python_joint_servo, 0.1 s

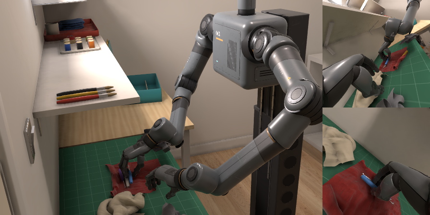R joints 20 20 -65 84 -26 -62 86, 534 -6 811, 24 -2 -97, 97 -4 24, 9, tips 17 34 123, 25 61 124, 6 59 125, -13 55 121. L joints 21 77 -70 97 5 31 44, 472 235 881, 19 -39 -90, -43 79 -44, 40, tips 17 -19 124, 26 -75 125, 6 -75 125, -15 -75 121. Torso joints 757. Base. Camera 732 1206 1581, -25 -89 -38, -95 29 -6
right.servo_j([0.349, 0.347, -1.137, 1.470, -0.456, -1.083, 1.494])
right.gripper.move(0.009)
right.move_thumb(0.017, 0.034, 0.123)
right.move_index(0.025, 0.061, 0.124)
right.move_middle(0.006, 0.059, 0.125)
right.move_ring(-0.013, 0.055, 0.121)
left.servo_j([0.369, 1.352, -1.221, 1.686, 0.086, 0.535, 0.776])
left.gripper.move(0.040)
left.move_thumb(0.017, -0.019, 0.124)
left.move_index(0.026, -0.075, 0.125)
left.move_middle(0.006, -0.075, 0.125)
left.move_ring(-0.015, -0.075, 0.121)
torso.move(0.757)
base.move(0.000, 0.000, 0.000)

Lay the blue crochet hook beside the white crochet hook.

right.servo_j([0.350, 0.346, -1.136, 1.467, -0.456, -1.081, 1.496])
right.gripper.move(0.000)
right.move_thumb(0.017, 0.040, 0.122)
right.move_index(0.025, 0.058, 0.124)
right.move_middle(0.006, 0.056, 0.124)
right.move_ring(-0.014, 0.055, 0.121)
left.move_index(0.027, -0.075, 0.125)
